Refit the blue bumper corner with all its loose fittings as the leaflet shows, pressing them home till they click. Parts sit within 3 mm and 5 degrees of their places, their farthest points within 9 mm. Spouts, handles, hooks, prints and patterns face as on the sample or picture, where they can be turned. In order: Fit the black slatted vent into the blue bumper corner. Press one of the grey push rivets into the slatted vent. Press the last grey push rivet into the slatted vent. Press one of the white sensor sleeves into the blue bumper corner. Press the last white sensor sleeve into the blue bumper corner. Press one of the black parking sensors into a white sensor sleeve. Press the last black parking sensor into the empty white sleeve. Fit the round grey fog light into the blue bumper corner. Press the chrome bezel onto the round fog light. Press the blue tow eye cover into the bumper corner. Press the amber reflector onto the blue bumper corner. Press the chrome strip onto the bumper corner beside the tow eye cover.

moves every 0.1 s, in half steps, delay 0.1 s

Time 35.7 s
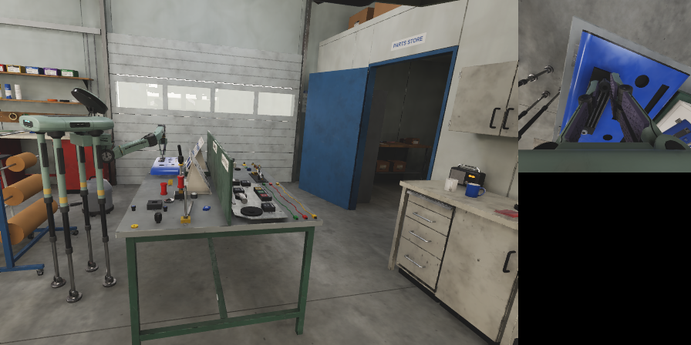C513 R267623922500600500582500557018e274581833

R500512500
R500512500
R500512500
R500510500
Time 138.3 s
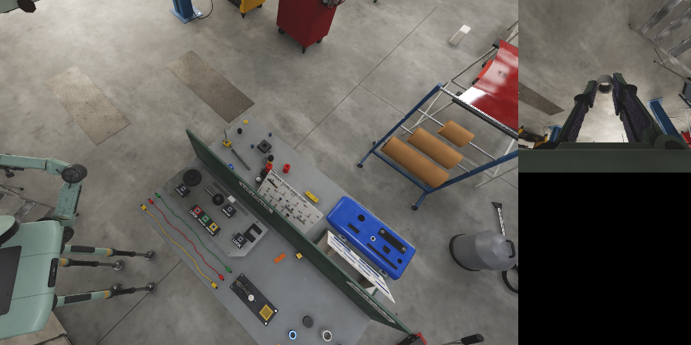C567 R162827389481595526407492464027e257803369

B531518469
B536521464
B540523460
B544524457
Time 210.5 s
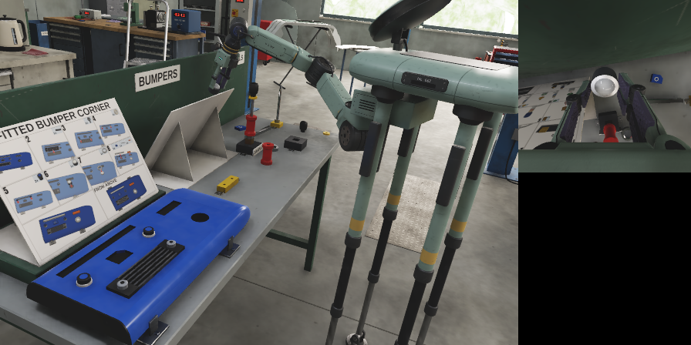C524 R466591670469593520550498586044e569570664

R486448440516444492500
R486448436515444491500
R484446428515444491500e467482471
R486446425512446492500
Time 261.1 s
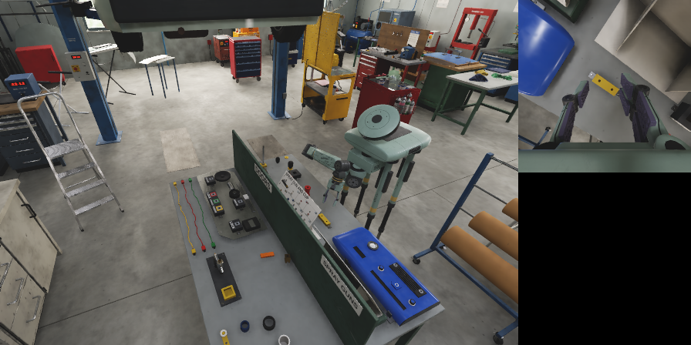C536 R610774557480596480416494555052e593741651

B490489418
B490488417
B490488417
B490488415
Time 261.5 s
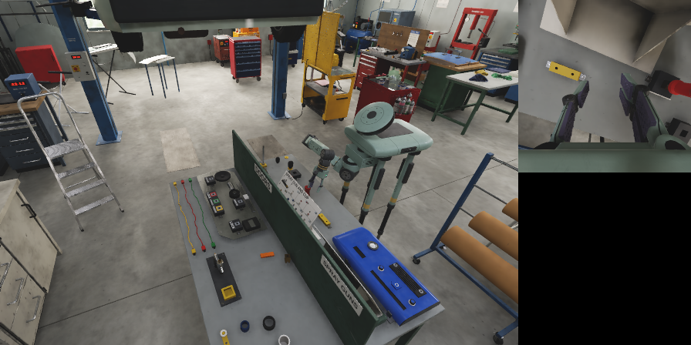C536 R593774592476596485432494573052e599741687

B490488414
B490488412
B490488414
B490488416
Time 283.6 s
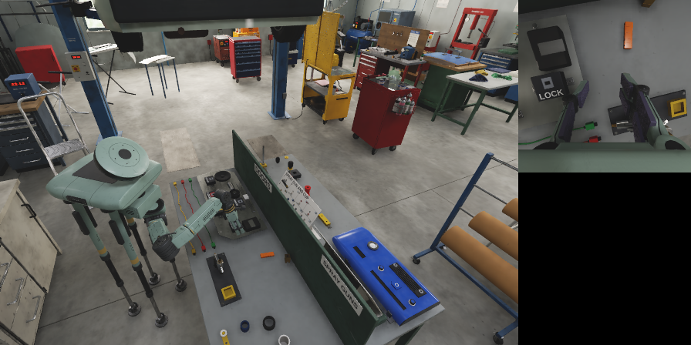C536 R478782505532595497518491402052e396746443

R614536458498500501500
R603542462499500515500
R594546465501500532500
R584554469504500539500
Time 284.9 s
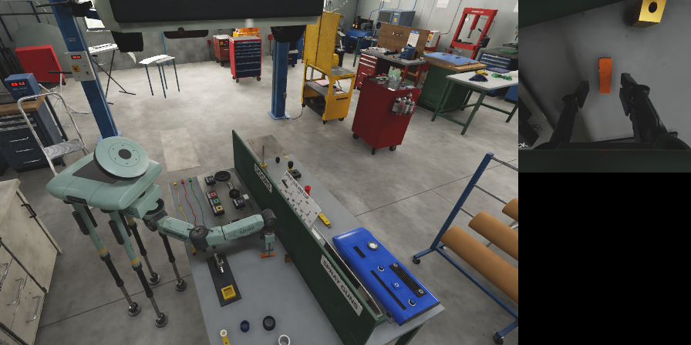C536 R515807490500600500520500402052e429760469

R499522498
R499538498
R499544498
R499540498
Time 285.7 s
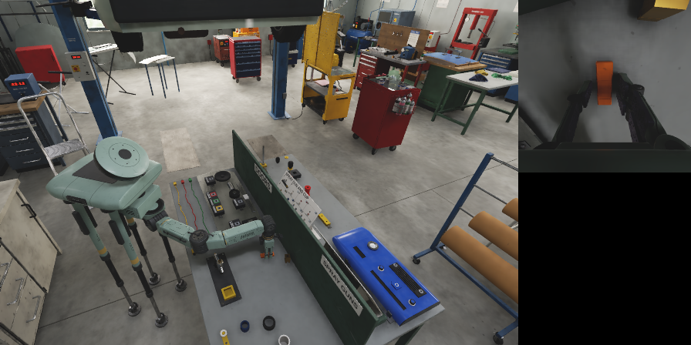C536 R515818490500600500519500402042e428765467

hold
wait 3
R498500501498500501475
hold
R500500500
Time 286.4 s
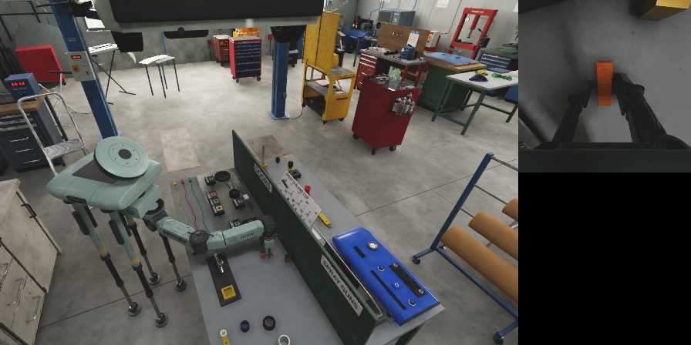C536 R515818490500600500519500402042e428765467

hold
hold
hold
hold
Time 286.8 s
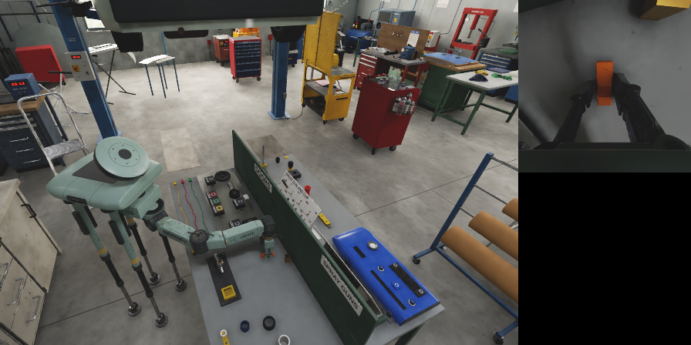C536 R515818490500600499519500402030e428765467

hold
hold
hold
hold
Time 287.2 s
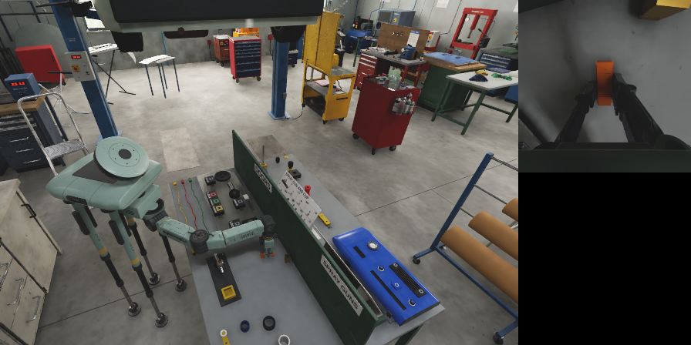C536 R515818490500600499519499402025e428765467

hold
R499492503
R493476505
R484460514500500494500
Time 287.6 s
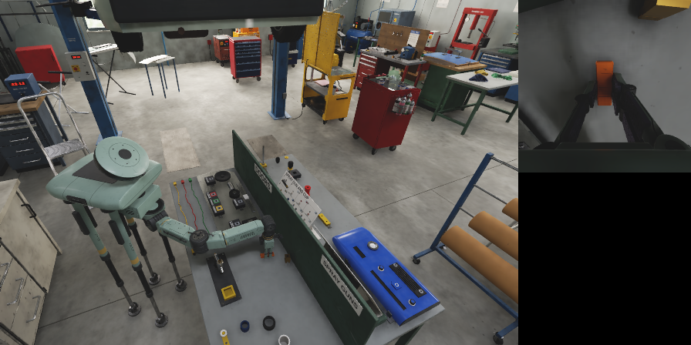C536 R515817490500600499519500402025e428765467

R469446526499500485500
R454436538499500473500
R444430544497500458500e425470423
R439426548497500458500
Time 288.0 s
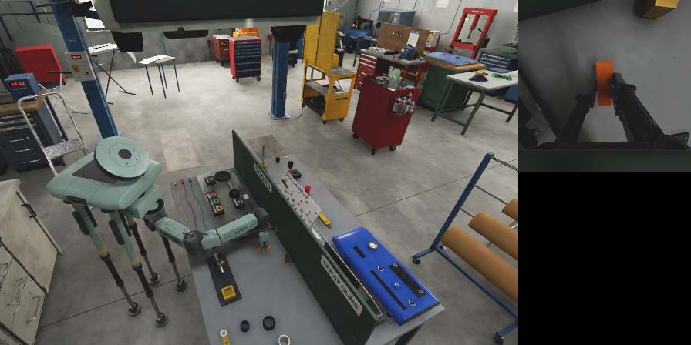C536 R509807495511599498519496402025e421759459

R436424551501500468500
R432420557501498480500
R429422556504498494500
R426422555505500502500
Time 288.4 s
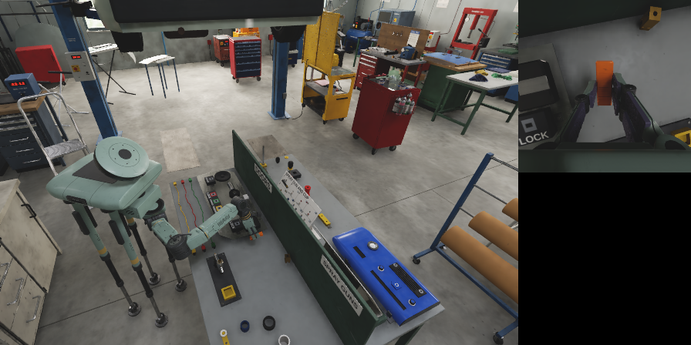C536 R495791506535593497518490402025e408751449

R426422555504500505500
R428422552504500505500
R427424550507498506500
R433432544
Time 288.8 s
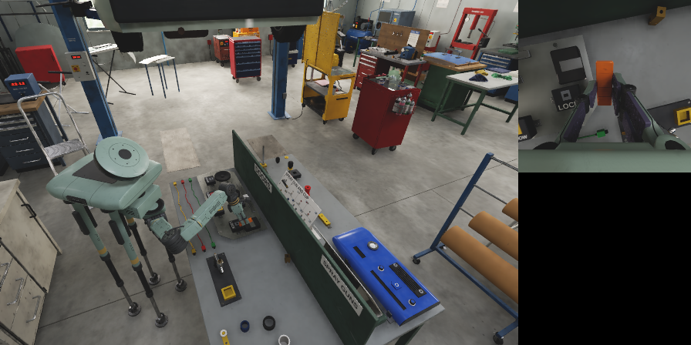C536 R480775518534594500518493402025e404742450

R444442538503500503500
R461458527e500480511
R481480513
R497496503
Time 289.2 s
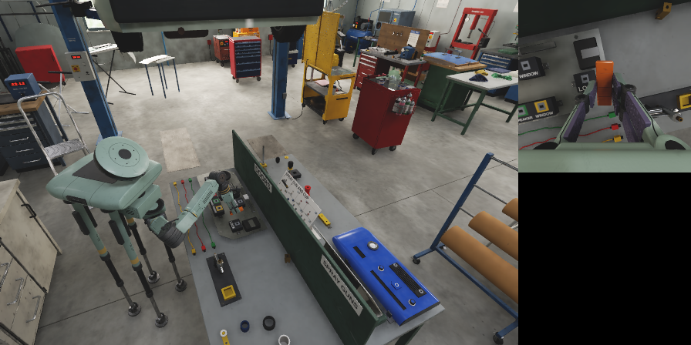C536 R468762526533594502519496402025e402735453

R500500500501500502500
hold
hold
B500500501
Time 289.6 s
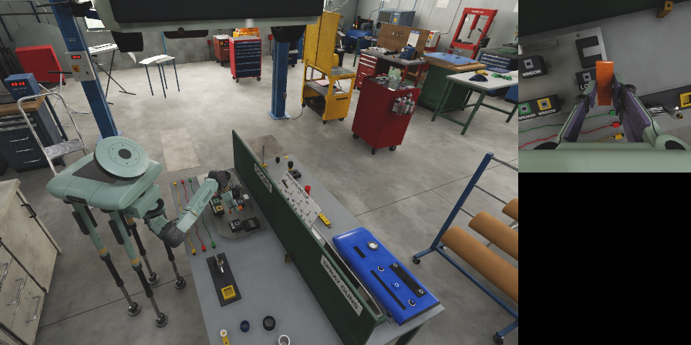C536 R467762526532595502519496402025e402735453

B499501504
B498502509
R500500500 B498503516
B497504522
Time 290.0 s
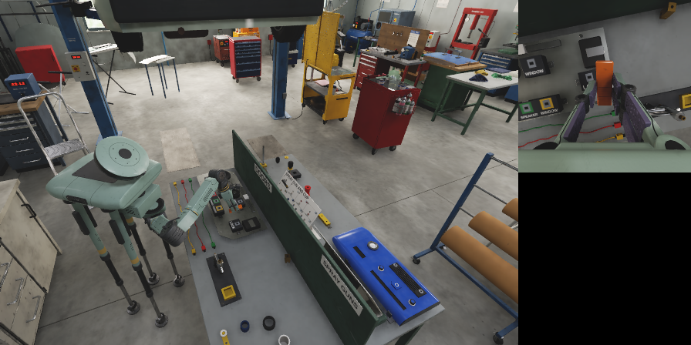C536 R467762530532595503520496402025e403735455

B496505526
B495506531
B495506537
B494507543
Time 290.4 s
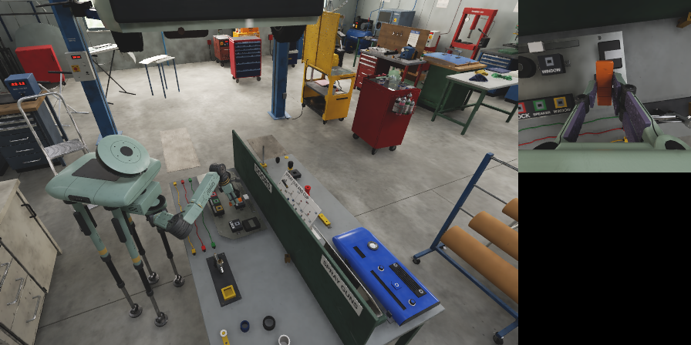C536 R465762546531595506528496404025e408735465

B493509547
B492510550
B491510556
B491510560
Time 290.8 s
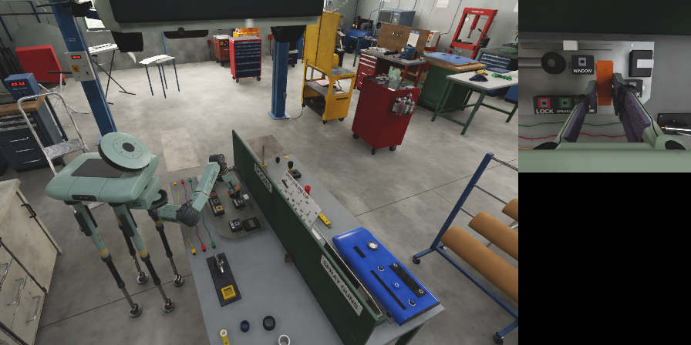C536 R460762574530595510542496409025e414735484

B490511564
B490512568
B489513571
B489513573
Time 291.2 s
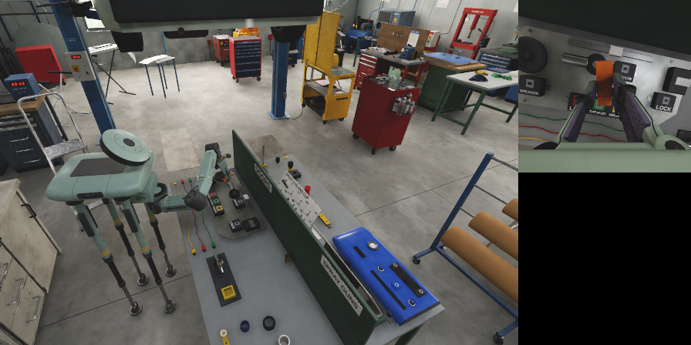C536 R446762610528595515558496419025e418735512

B488513576
B488514579
B487514581
B487514582
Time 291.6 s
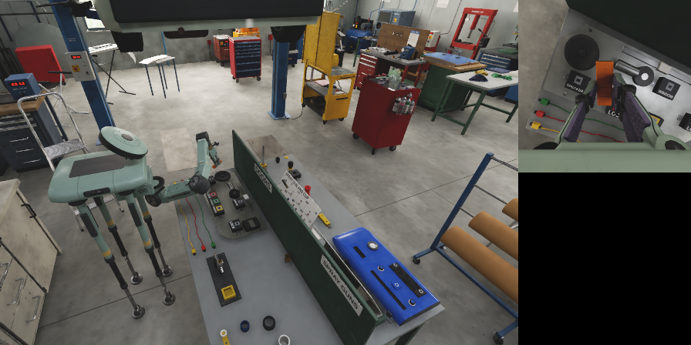C536 R421762648524595521575496434025e416735546

B486515585
B487515584
B487515584
B487515586
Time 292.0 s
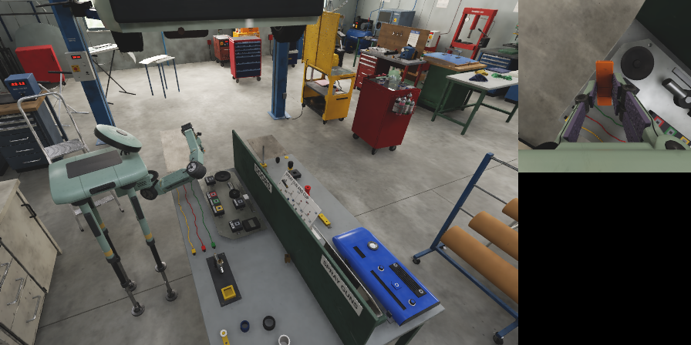C536 R385762682518595526589496455025e405735581

B486515586
B487514584
B487514585
B487514584
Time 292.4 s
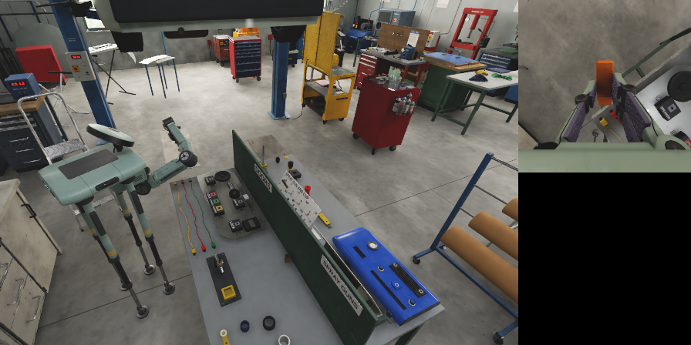C536 R341762706510595530598496478025e386735614

B487515582
B487515581
B488514578
B488513576
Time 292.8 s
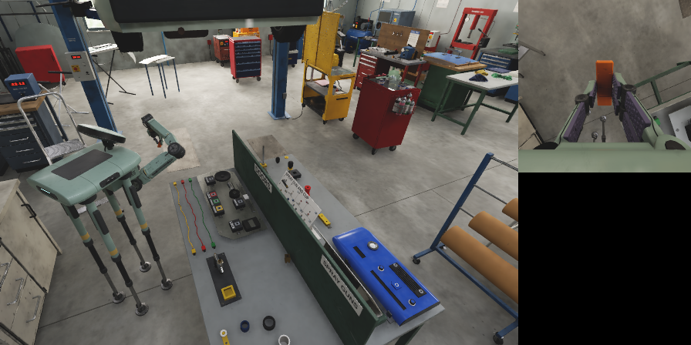C536 R294762718503595532600496503025e360735639

B489512572
B489512569
B490512566
B491511561
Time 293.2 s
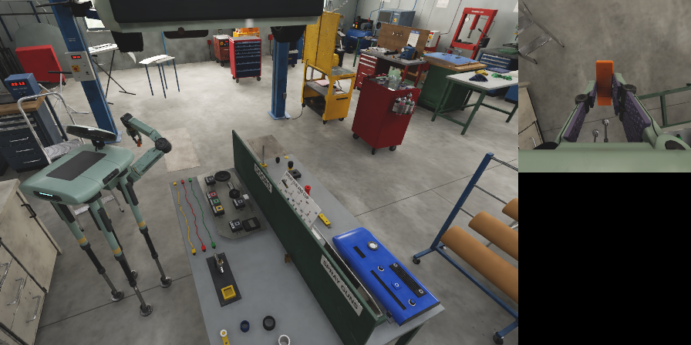C536 R252762719496595532597496524025e332735656

B492510557
B492509553
B492509549
B493508544
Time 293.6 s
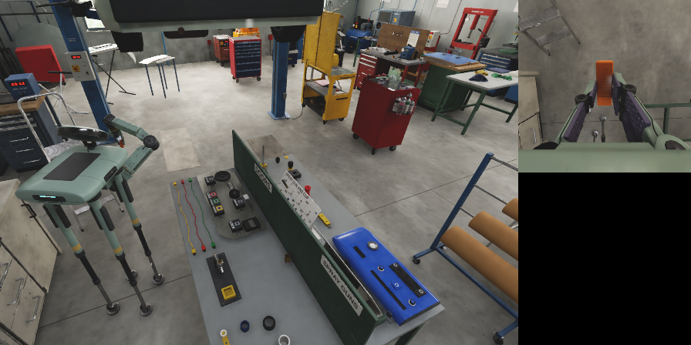C536 R219762713491595531592496539025e307735665

B494507540
B495506534
B496505529
B497505524
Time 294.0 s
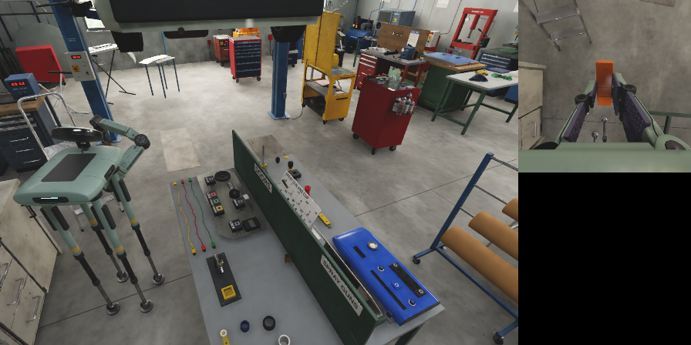C536 R198762707488595529587496549025e290735669

B497504519
B498502513
B499501507
hold
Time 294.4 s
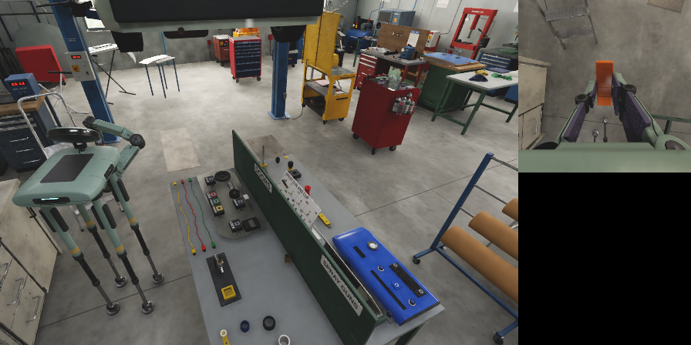C536 R188762703486595529584496554025e281735670

B503502498
B506504494
B510506490
B514508487
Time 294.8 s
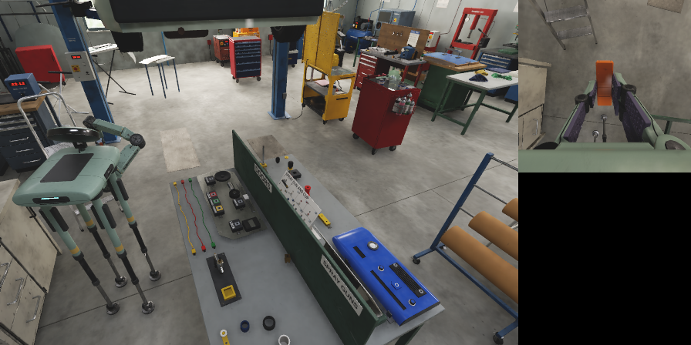C536 R189762705486595529585496553025e280735671

B518510483
B521512480
B525514476
B528516474
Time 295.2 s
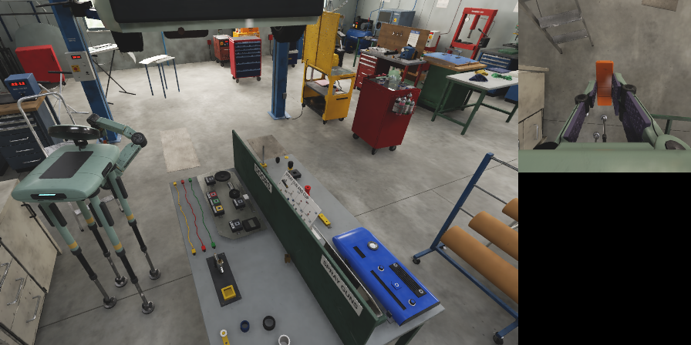C536 R192762715488595529587496549025e282735676

B531517470
B535519467
B538521464
B542523461
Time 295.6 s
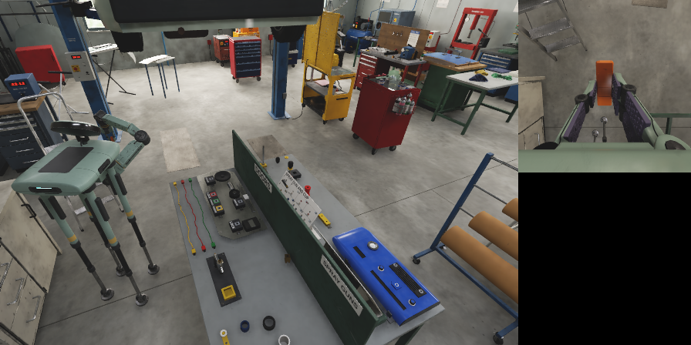C536 R199762732490595531591496540025e285735684

B544524458
B547525456
B550526454
B553528451
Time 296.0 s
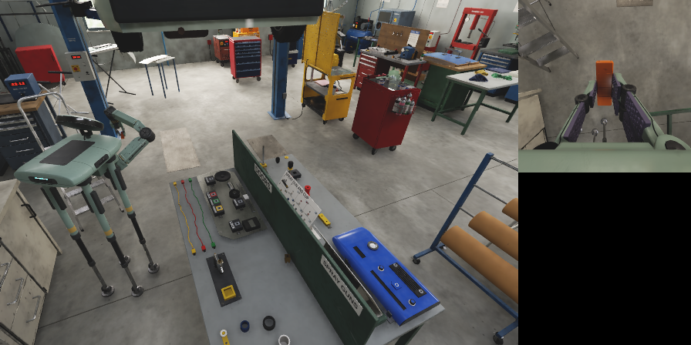C536 R211762755494595532596496528025e290735696

B554529449
B556530447
B559531445
B561532444
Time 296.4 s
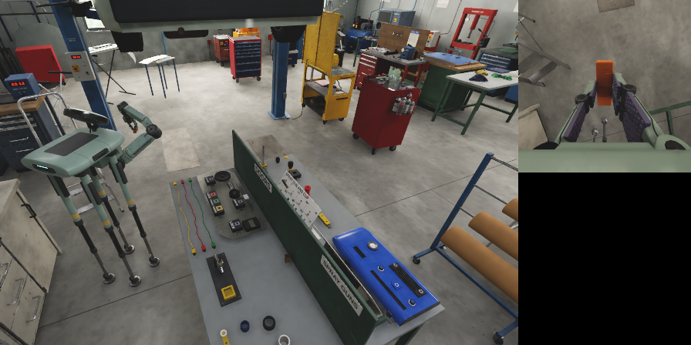C536 R229762780499595532599496514025e298735710

B564533441
B564533440
B565534439
B566534438
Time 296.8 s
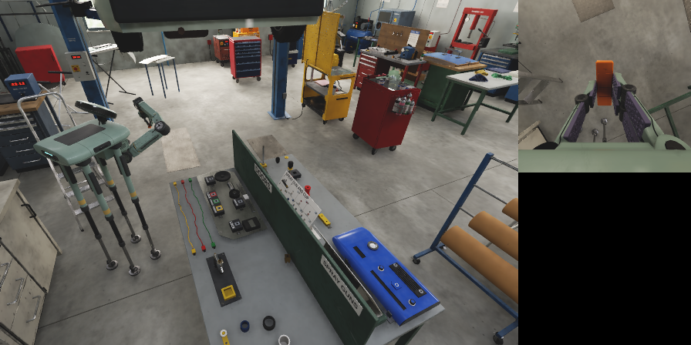C536 R255762805505595531600496496025e310735724

B568535436
B568535437
B570536435
B569536436
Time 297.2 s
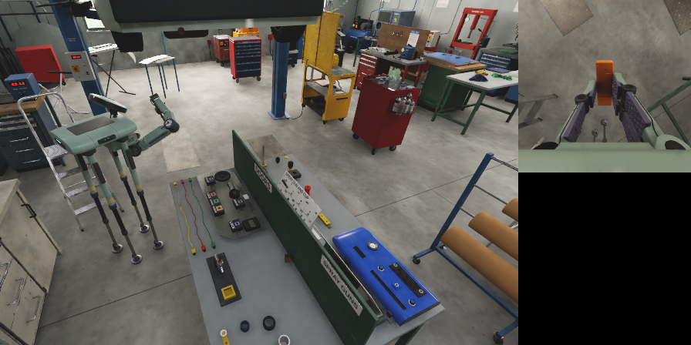C536 R287762826511595530597496477025e325735736

B568535437
B570536435
B570536435
B568535437
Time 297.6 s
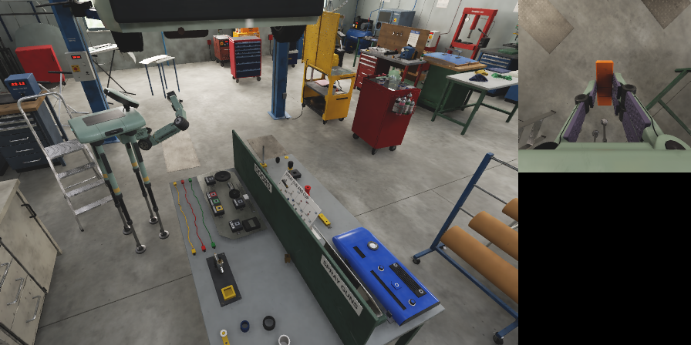C536 R322762842516595528591496459025e343735746

B566534439
B566534438
B565534439
B564533440
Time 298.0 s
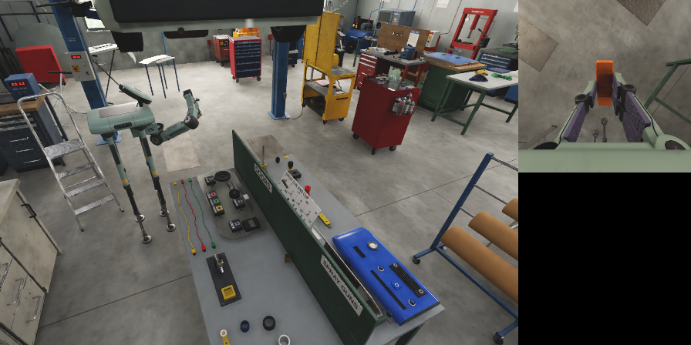C536 R359762850521595524582496443025e362735752

B563533441
B559531445
B558530446
B555529448
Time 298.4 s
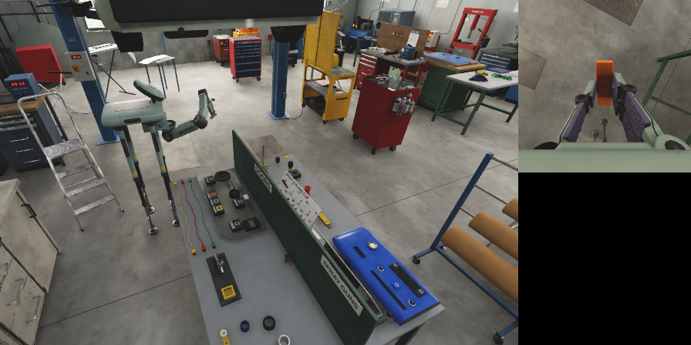C536 R393762851525595520572496430025e380735754

B553528451
B551528452
B549526454
B545524458
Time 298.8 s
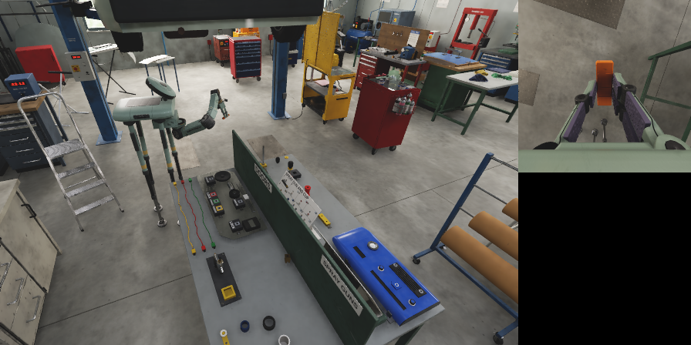C536 R423762848527595516561496421025e396735753

B542523460
B539522463
B536520466
B532518470
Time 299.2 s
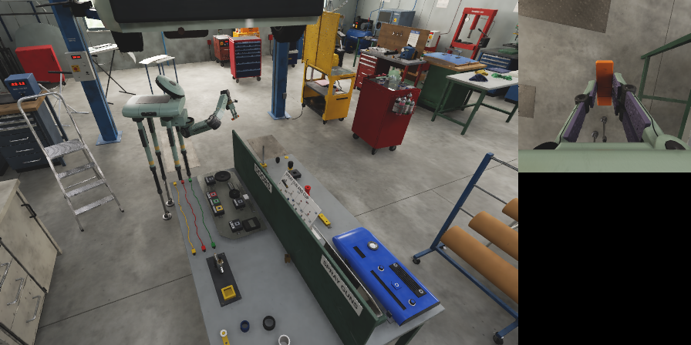C536 R446762842529595513551496414025e408735751

B529516472
B526514475
B523512479
B519511482
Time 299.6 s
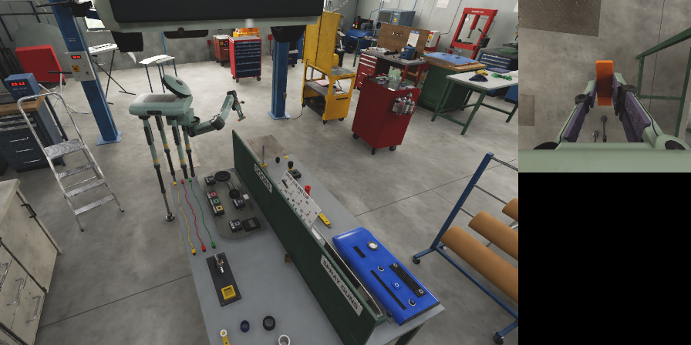C536 R461762836530595511544496410025e417735749

B515509486
B511507490
B507504494
B503502497
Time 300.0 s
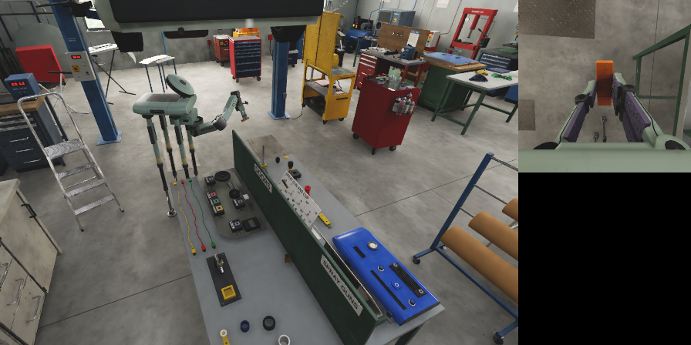C536 R468762833530595510541496409025e422735747

B502501499
B504503499
B509505498
B514508498
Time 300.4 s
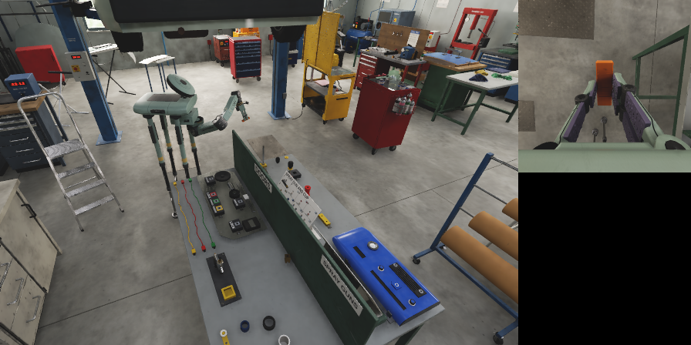C536 R469762833531595510540496409025e423735747

B519511498
B524514497
B528516496
B531519496
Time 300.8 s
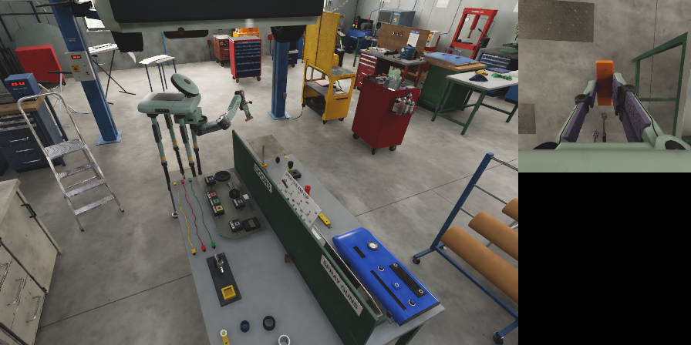C536 R479762837531595509540496408025e430735750

B535521496
B540523495
B543525494
B546527494
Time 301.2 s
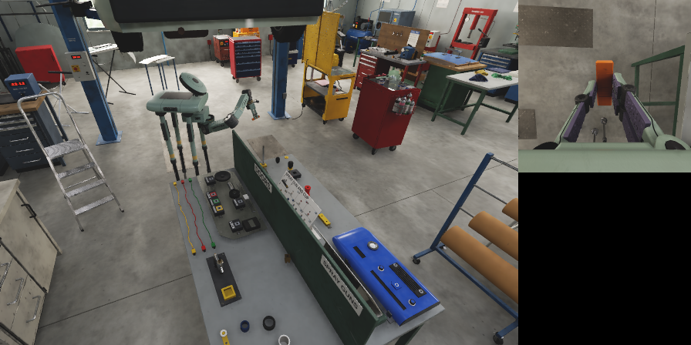C536 R495762843531595509538496408025e445735757

B549529494
B553530493
B556532492
B557533493
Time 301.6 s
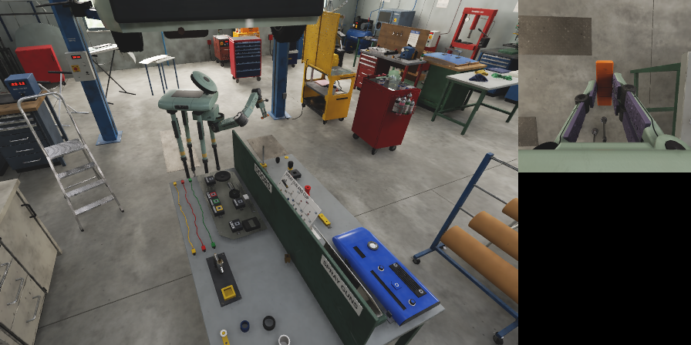C536 R518762850531595508536496407025e465735765

B560535492
B561536492
B562536492
B564537492
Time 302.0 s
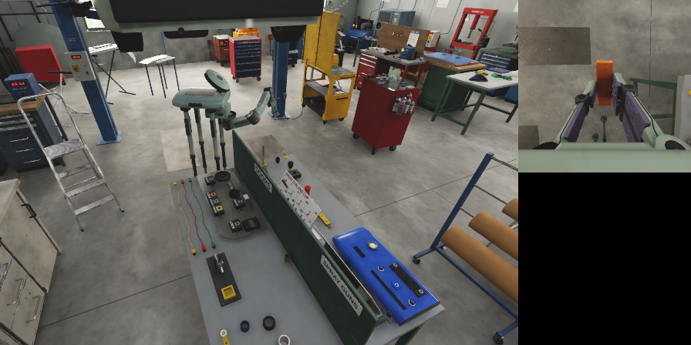C536 R546762859531595508534496406025e490735775

B566538491
B565538491
B567539491
B565538492
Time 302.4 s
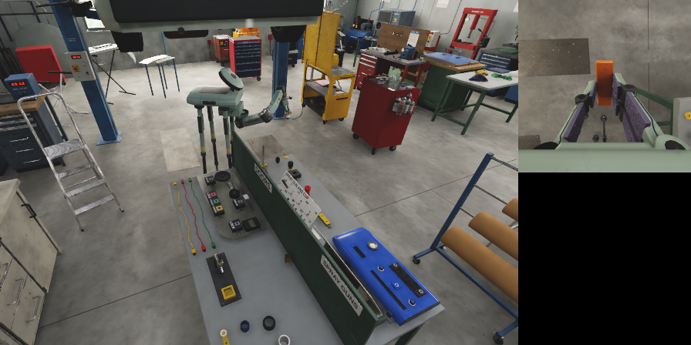C536 R576762867531595507532496405025e518735784

B566538492
B564537492
B564537492
B563537492
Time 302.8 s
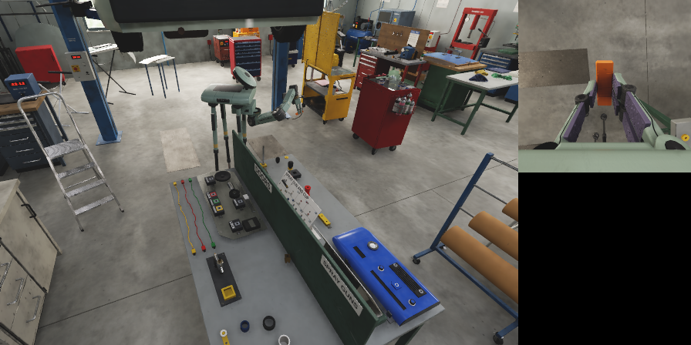C536 R606762875531595506530496405025e546735794

B562536492
B559534492
B558533492
B555532493
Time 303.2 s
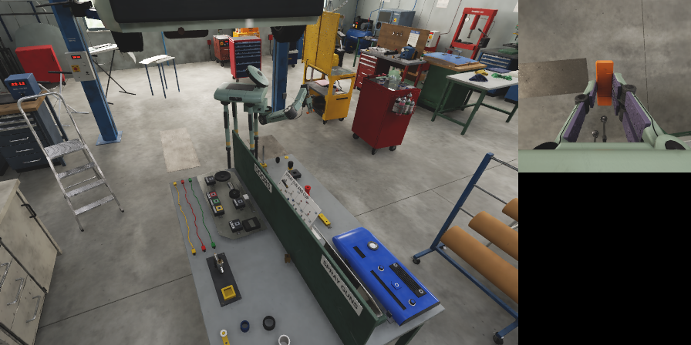C536 R634762881531595505527496404025e573735802

B551530493
B549529493
B546527494
B541524495
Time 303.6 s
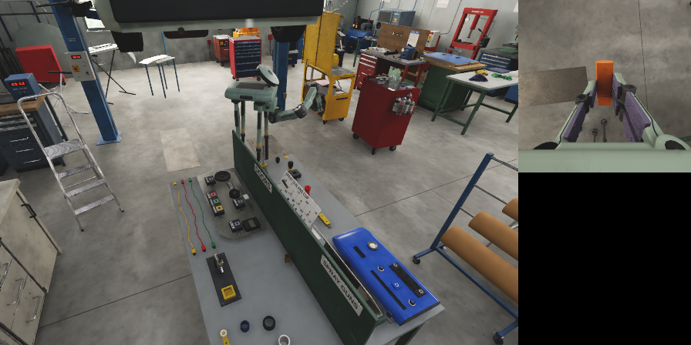C536 R658762886531595505525496403025e596735808

B539522495
B534520496
B530518496
B526515497
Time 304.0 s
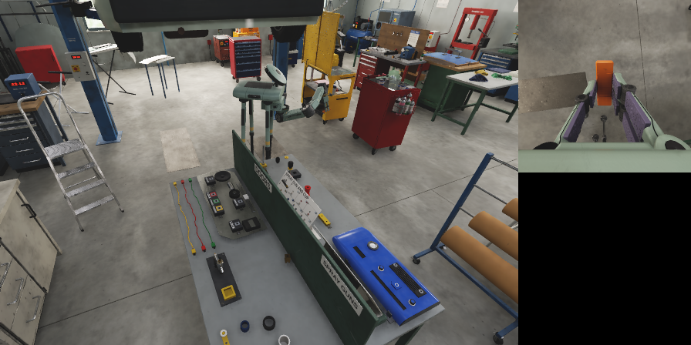C536 R676762889531595504524496403025e613735812

B521512497
B517510498
B513508498
B508505499
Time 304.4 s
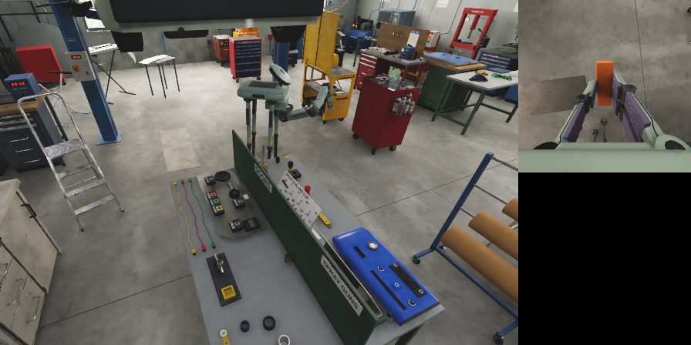C536 R685762891532595504523496403025e623735815

hold
hold
hold
hold
